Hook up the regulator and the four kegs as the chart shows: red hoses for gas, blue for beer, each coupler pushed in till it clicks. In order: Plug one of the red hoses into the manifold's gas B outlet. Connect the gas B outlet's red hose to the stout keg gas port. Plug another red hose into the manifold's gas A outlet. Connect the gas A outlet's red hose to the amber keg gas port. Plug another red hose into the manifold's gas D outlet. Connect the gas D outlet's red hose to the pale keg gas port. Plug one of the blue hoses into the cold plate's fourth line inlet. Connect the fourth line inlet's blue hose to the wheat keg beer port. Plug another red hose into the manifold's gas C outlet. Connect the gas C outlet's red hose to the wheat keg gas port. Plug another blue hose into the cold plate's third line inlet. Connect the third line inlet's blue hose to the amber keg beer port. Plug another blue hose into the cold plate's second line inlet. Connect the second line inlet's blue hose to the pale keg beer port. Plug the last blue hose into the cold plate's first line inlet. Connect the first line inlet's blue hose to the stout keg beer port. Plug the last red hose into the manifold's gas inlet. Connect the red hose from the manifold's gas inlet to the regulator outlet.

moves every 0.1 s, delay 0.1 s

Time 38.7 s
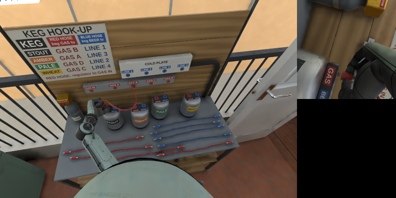C551 R431682386557540572423494564004t522539628i525571629m508554575r486551567e480663264

hold
R501502500
hold
R501503500499500500500t502515493i502486493m500500501
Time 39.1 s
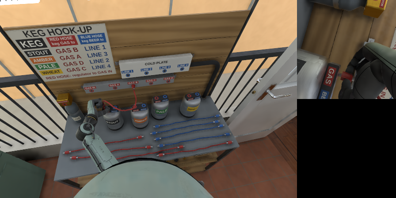C551 R431682386557540572423494564004t522539628i525571629m508554575r486551567e481663263

R501504501497500501500t503518491i503483491
R502506501496500502500t503520491i503482491
R502508501
R502508500499500501500
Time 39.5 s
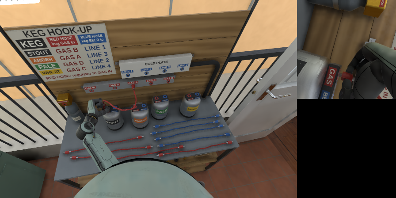C551 R431683386556544571423494564003t521540627i524571629m508554576r486551567e481663264

R502510499
R502511499500500500500
R503510499
R504509499
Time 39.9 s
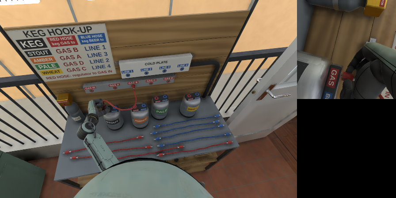C551 R431684387555545571423492564003t519541627i524571629m508554576r486551567e481663264

R503504500
R502501500
R502498501499500499500
R501497501
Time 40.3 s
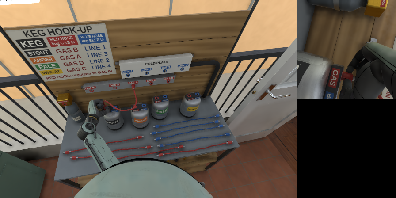C551 R431684386555545571423493564003t520540628i524571629m508554576r486551567e481663263

hold
R501497500500500499500
hold
hold
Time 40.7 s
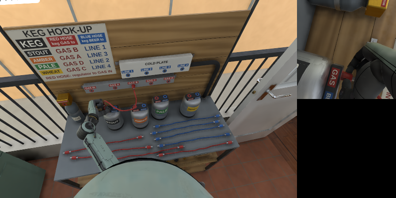C551 R431684386555545570423494564003t521540628i524571629m508554576r486551567e481663263

Rt502512494i502488494
R501498500t500502499i500498499
Rt500499500i500500501
Ri500501500
Rt500499500
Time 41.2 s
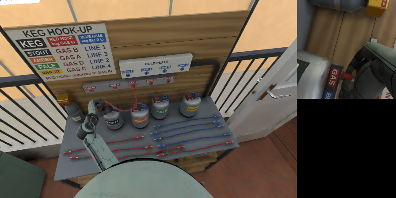C551 R431684386555545570423494564006t522538629i524572630m508554576r486551567e481663264

Ri500500499
Rt500496499i500503499
Rt500493501i499507500m500499505r500498505
Rt500494500i499508500m500498509r500499506
Rt500498501i499504501m500498509r500499506
